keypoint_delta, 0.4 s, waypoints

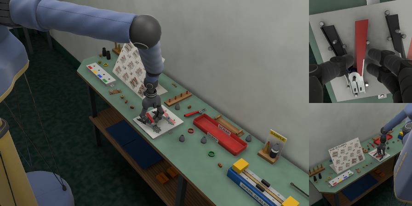R 13 1126 1250, 4 100 2, 90 -4 43, 23, tips 0 -23 176, 15 22 178, -15 22 178. Base. Camera 1163, 2 63 78, 100 -2 0

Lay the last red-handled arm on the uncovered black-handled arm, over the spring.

R506450501495501497502500503t500499501i500500500m500500500 B500500500
